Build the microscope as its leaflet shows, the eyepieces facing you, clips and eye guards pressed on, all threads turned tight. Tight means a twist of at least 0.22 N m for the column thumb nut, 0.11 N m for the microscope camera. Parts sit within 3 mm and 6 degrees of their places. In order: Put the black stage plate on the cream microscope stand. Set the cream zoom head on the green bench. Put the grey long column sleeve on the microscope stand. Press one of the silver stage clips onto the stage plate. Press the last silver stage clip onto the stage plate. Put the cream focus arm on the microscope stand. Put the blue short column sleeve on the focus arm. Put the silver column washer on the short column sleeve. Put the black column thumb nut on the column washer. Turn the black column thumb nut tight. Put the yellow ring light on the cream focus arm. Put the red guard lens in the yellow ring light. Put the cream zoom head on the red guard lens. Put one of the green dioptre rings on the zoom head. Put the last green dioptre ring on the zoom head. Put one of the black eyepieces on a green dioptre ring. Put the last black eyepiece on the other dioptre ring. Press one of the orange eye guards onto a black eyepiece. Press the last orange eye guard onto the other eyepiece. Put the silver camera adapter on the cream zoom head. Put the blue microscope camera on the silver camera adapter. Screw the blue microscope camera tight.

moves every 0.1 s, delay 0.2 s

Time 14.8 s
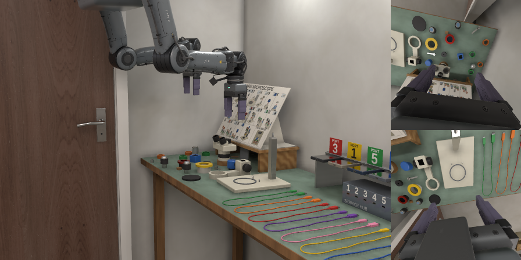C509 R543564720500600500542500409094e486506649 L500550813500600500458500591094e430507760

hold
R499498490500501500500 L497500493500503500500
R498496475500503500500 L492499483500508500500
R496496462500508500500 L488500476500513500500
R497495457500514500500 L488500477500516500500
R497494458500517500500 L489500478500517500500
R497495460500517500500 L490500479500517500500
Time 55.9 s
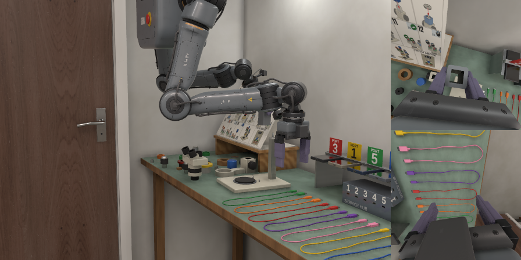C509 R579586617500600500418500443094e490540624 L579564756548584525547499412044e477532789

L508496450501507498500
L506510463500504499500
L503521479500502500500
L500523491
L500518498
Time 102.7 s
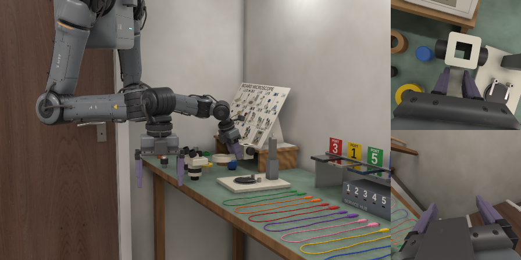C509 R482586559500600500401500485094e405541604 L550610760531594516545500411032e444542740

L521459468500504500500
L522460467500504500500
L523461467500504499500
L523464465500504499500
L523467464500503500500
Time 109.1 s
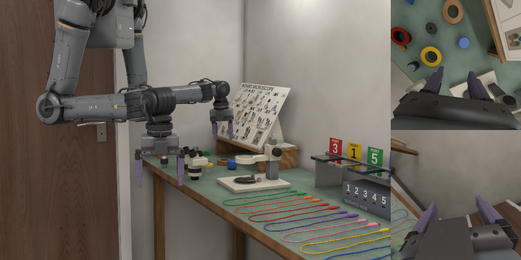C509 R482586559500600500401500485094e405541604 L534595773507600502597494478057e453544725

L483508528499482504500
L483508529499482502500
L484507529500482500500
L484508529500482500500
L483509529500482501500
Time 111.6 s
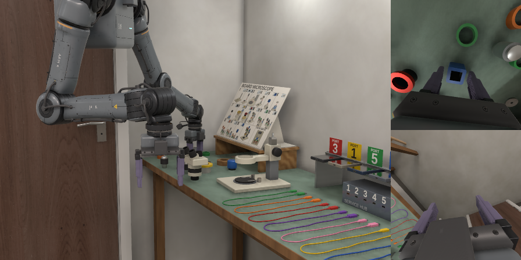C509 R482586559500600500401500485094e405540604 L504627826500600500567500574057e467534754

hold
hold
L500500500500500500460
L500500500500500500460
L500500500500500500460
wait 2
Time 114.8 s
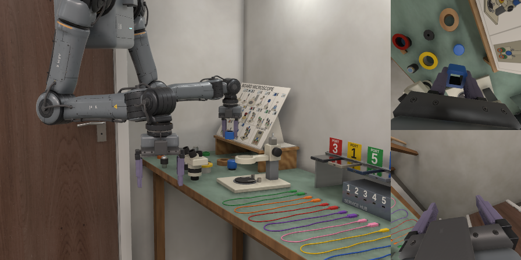C509 R482586559500600500401500485094e405540604 L544592776500600501596500474039e464541733

L522486473500519500500
L521486473500519500500
L521486473500518500500e512497496
L521486473499518500500e513496496
L521485473499519500500
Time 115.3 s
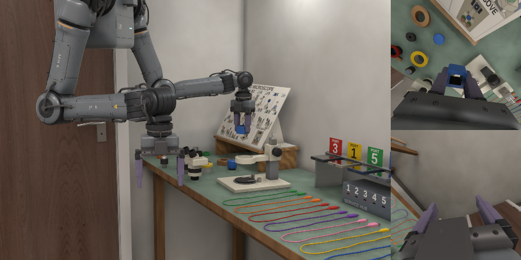C509 R482586559500600500401500485094e405540604 L556584761500600501581501441039e471539730

L522486473500518500500
L522487473500518500500
L523486472500518500500
L524487471500518499500
L527489467499516499500
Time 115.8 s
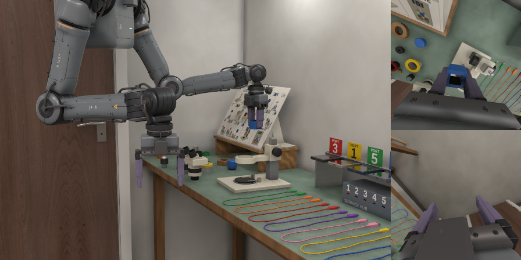C509 R482586559500600500401500485094e405541604 L568576746499600500555501417039e480536727

L528493465499513500500
L522505473500508500500
L513517485
L504521494
L501517498
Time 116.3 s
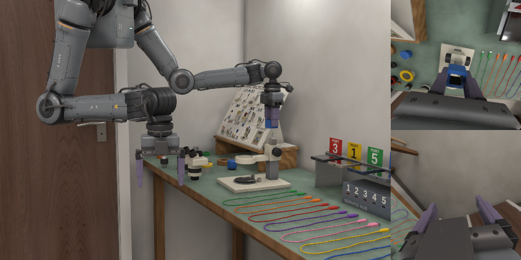C509 R483586559500600500401500485094e405541604 L581575730500600500534500406039e491529723

L500510500
hold
hold
hold
L500502501
L500505502
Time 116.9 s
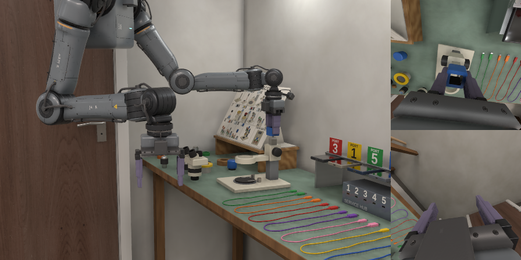C509 R482586559500600500401500485094e405541604 L581581729500600500535500406039e492529724

L500507502
L500508501
L500510500
L500511499
L500513500
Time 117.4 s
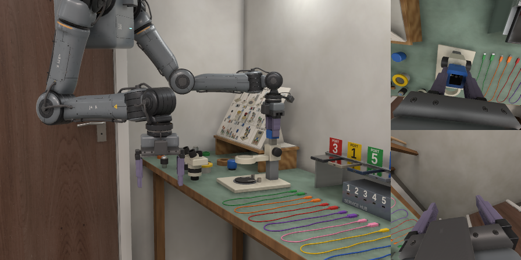C509 R482586559500600500401500485094e405541604 L581584729500600500535500406039e492529725

L500513500
L500509500
L500505500
L500502500
hold
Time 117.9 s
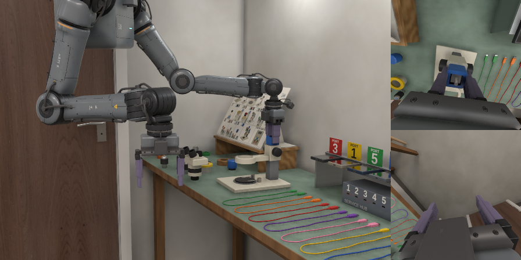C509 R482586559500600500401500485094e405541604 L582590729500600500535500406039e492529726

hold
L500501500500500500511
hold
hold
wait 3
L500493500
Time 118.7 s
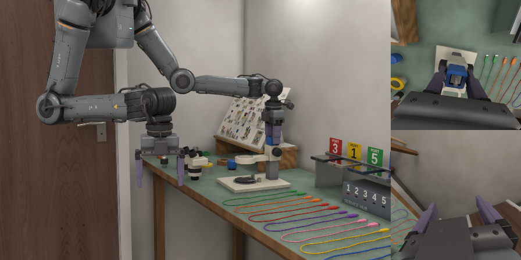C509 R482586559500600500401500485094e405541604 L582591729500600500535500406050e492529726

L500481500
L493476501500498500500
L481480502500494500500
L473489503500489500500
L474496504500485500500
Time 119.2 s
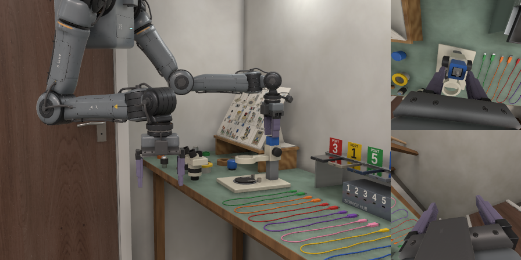C509 R483586559500600500401500485094e405541604 L579583730500600500537500407050e490530725

L478499503500482501500
L481500503500481501500
L482500503500482500500
L481500503500482500500
L481500503500481500500
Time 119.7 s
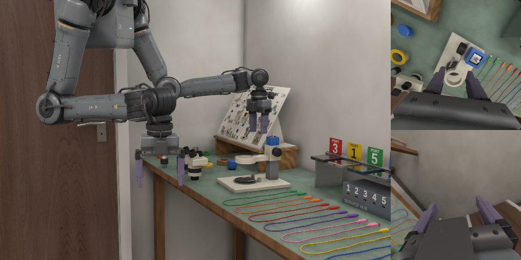C509 R482586559500600500401500485094e405541604 L567581732500600500564500423050e478537722

L481501503500481500500
L481501503500482501500
L481500502500482501500e482505506
L482499502501482499500
L482500504502482497500
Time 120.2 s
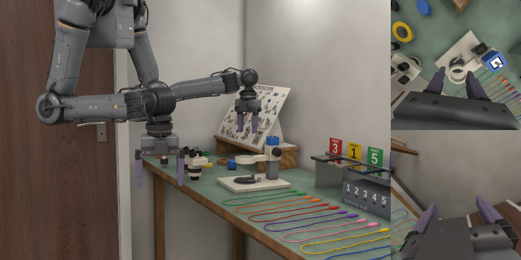C509 R482586559500600500401500485094e405541604 L556581733500600500587500450050e468540722

L482501504502482496500
L483500504503482496500
L483500503503483496500
L483500504502483495500
L483500504501483495500
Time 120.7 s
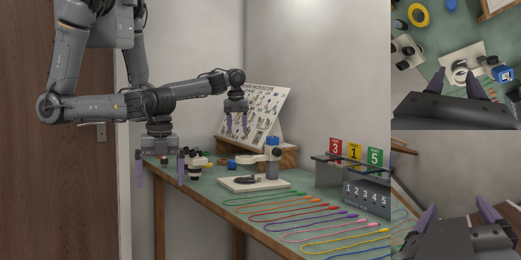C509 R482586559500600500401500485094e405541604 L546581735506600505598495483050e455543727

L483500503501482495500
L483500503502482494500
L483500504501483494500
L483500504500483494500
L483500503500483494500
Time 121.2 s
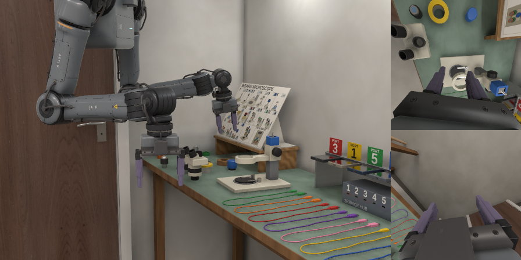C509 R482586559500600500401500485094e405541604 L536581737514598511597484516050e442543734

L483500504501483494500
L483500504500483494500
L482500504499483493500
L482500503499483493500
L478500504500484493500
